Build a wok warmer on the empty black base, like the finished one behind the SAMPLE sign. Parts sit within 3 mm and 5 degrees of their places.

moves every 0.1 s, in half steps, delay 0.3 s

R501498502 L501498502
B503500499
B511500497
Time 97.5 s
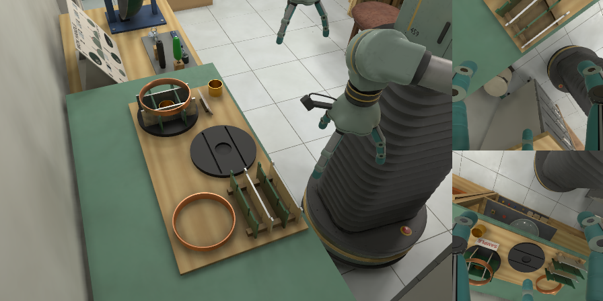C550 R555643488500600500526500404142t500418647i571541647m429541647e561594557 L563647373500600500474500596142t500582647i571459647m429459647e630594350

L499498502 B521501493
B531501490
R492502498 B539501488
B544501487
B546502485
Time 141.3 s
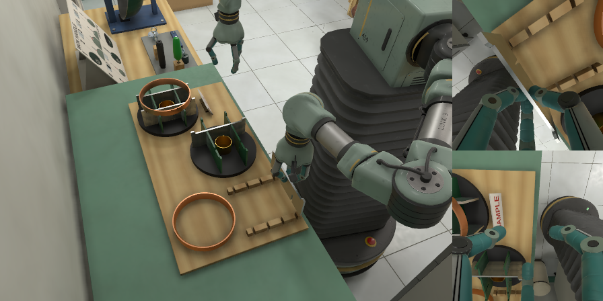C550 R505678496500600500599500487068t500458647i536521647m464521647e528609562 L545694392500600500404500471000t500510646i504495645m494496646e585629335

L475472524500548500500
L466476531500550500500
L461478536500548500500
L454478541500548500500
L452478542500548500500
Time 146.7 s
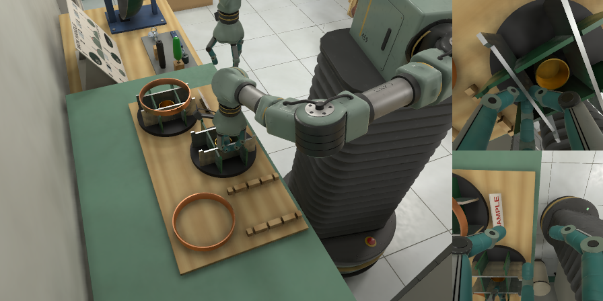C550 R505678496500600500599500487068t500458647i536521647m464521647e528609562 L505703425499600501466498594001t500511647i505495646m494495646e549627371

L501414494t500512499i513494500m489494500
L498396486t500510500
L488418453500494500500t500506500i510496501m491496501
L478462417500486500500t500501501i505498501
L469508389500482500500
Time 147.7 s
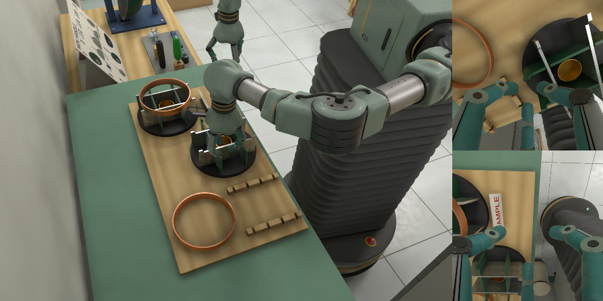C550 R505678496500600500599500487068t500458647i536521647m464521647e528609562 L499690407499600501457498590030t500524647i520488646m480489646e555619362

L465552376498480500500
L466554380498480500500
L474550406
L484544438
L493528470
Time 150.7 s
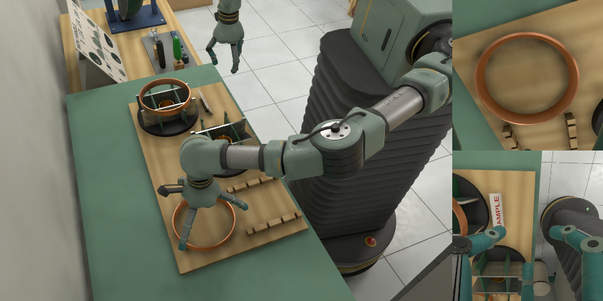C550 R505678496500600500599500487068t500458647i536521647m464521647e528609562 L488709372500600500441500581142t500609627i595445629m405445629e556631361

L504528501t500494505i495503503m505503503
L504518501i495503503m505503503
Lt500495504i495503504m505503504
Lt500495504i496502504m505503504
Lt500495503i497502503
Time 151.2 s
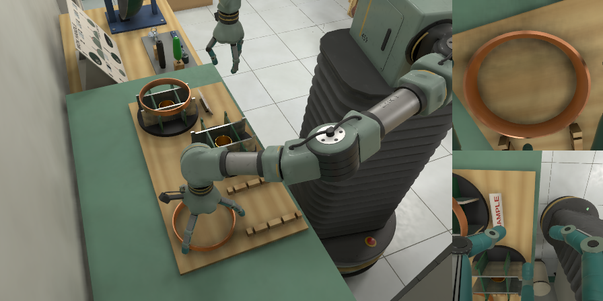C550 R505678496500600500599500487068t500458647i536521647m464521647e528609562 L488716372500600500441500581142t500601634i587450635m413450634e555635363

Lt500496503i496502503m504502503
Lt500496503i495503504m503502503
Lm503502503
Lt500496503i496502503m503502503
Lt500496503i500500499m505502503
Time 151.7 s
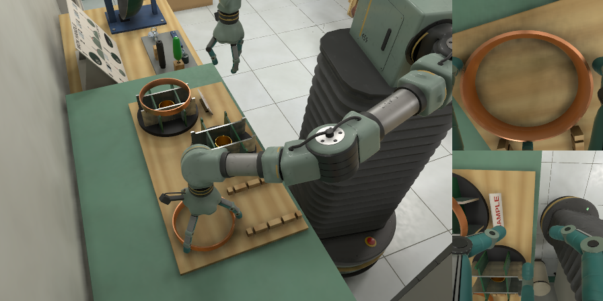C550 R505678496500600500599500487068t500458647i536521647m464521647e528609562 L488717372500600500441500581142t500594639i581453639m419453639e555636363

Lt500496503i500500499m501500500
Lt500496503
Lt500497501i494504504m506504504
L502494500t500491503i484509508m516510508
L504474501t500484505i475514510m526515510
L504448501t500483505i474514509m527515509
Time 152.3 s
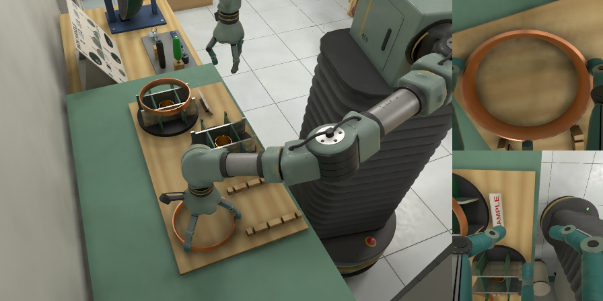C550 R505678496500600500599500487068t500458647i536521647m464521647e528609562 L488717372500600500441500581142t500590643i580454640m420454640e555636363

L502410502m526514509
L505380509
L512378539
L517396574
L524426608
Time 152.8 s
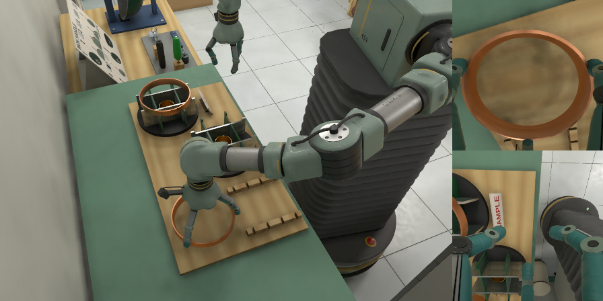C550 R505678496500600500599500487068t500458647i536521647m464521647e528609562 L488706372500600500441500581142t500588642i578456641m422455642e556629360

L526450628
L528466639
L530472641
L532472644
L532472644
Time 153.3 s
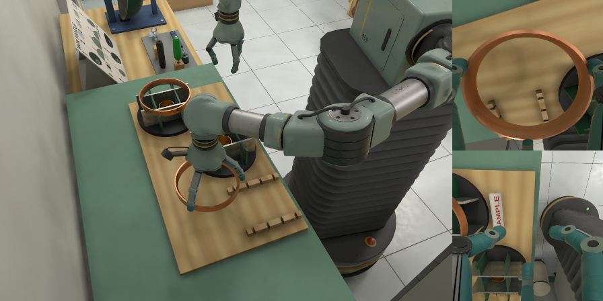C550 R505678496500600500599500487068t500458647i536521647m464521647e528609562 L492691392500600500441500581142t500588642i578456641m422455642e555619361

L532474642
L530478639e461500570
L528498631e463518571
L527522614e466534569
L519544576e477540551
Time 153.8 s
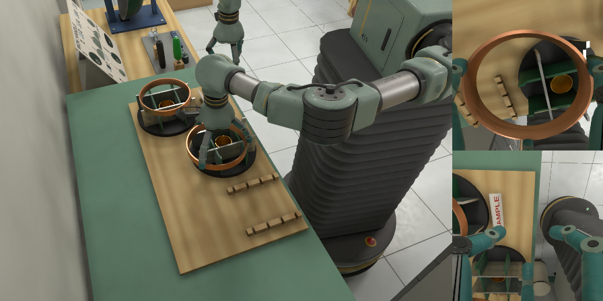C550 R505678496500600500599500487068t500458647i536521647m464521647e528609562 L498686421499600500441500581142t500588642i578456641m422455642e548616372

L511550541
L506536511
L504518501
L504504499
hold
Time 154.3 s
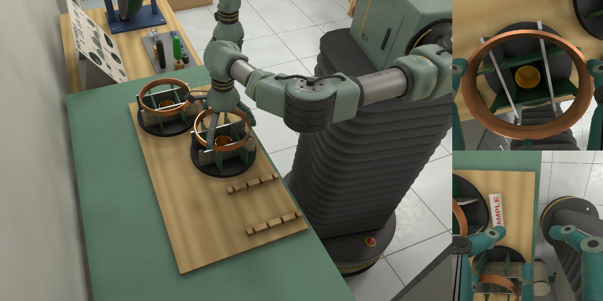C550 R505679497500600500599500487068t500458647i536521647m464521647e528609562 L501694436500600500441500581142t500588642i578456641m422455642e544622381

Li474512509m525513509
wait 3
L503496496
hold
L503496496
hold
hold
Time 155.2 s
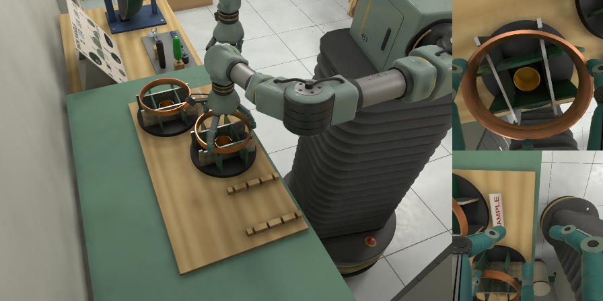C550 R505678496500600500599500487068t500458647i536521647m464521647e528609562 L501695436500600500441500581142t500588642i578455641m422455642e544623381

hold
L502498498498502498500
L502502498
L502506500
L502510500498500500500
L502512498
L502512498
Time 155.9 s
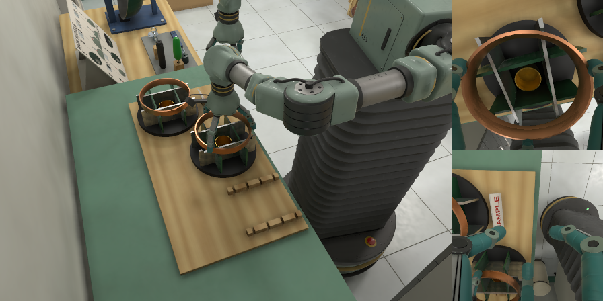C550 R505678496500600500599500487068t500458647i536521647m464521647e528609562 L501695436501600499441501581142t500588642i578455641m422455642e544623382

L502508498
hold
hold
L504498499
hold
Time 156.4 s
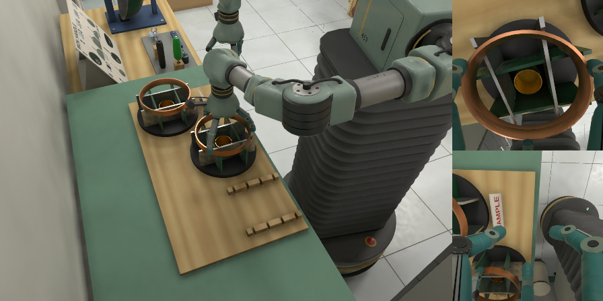C550 R505678496500600500599500487068t500458647i536521647m464521647e528609562 L501698436501600499441502581142t500588642i578455641m422455642e544625382

hold
Lt500489504i484508507m516508507
Lt500498501i496502502m504502502
L502494498t500501499i501500499m499500499
L502490498t500502498i502499498m498499498
L502474498t500503498i503498498m497498498
L502456498t500506496i505497496m496497496
L507430495t500512492i509494494m491494493
L512410488
L526402470t500507495i505497496
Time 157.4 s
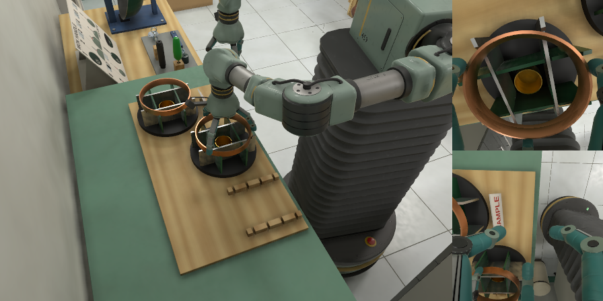C550 R505678496500600500599500487068t500458647i536521647m464521647e528609562 L501696436501600499441502581142t500591640i581454639m419454640e544623382

L539408454i502499498
L552418438t500501499
L556428433
L551444440
L541458454
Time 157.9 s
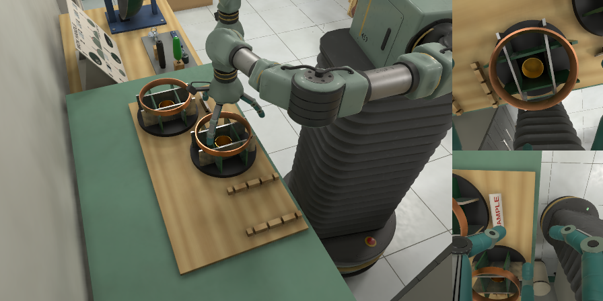C550 R505678497500600500599500487068t500458647i536521647m464521647e528609562 L504679431500600499441501581142t500603632i589449634m411448633e548611374

L525476472
hold
hold
hold
hold
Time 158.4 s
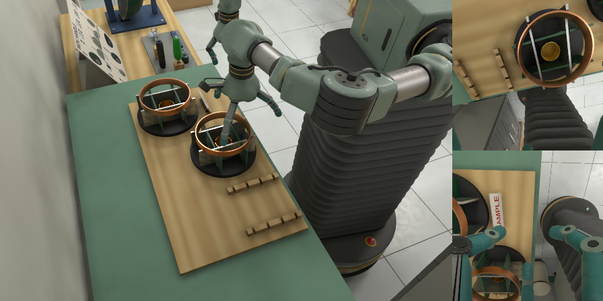C550 R505678496500600500599500487068t500458647i536521647m464521647e528609562 L512670421500600499441501581142t500603632i589448633m411448633e554606365

hold
hold
hold
hold
hold
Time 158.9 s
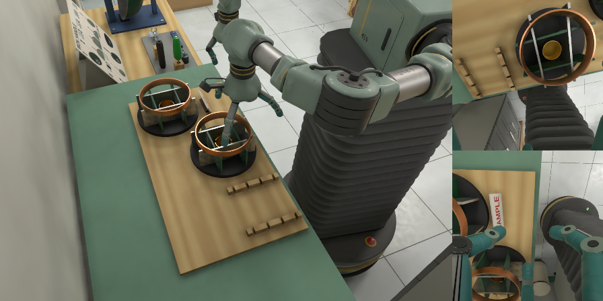C550 R505678496500600500599500487068t500458647i536521647m464521647e528609562 L513670421501600499441502581142t500603632i589448633m411448633e554606365

hold
hold
hold
hold
hold
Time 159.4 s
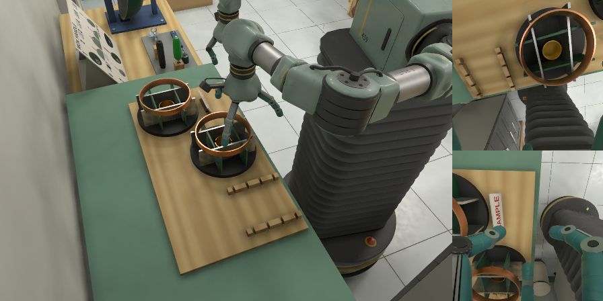C550 R505678496500600500599500487068t500458647i536521647m464521647e528609562 L512670421501600499441502581142t500603632i589448633m411448633e554606365

done
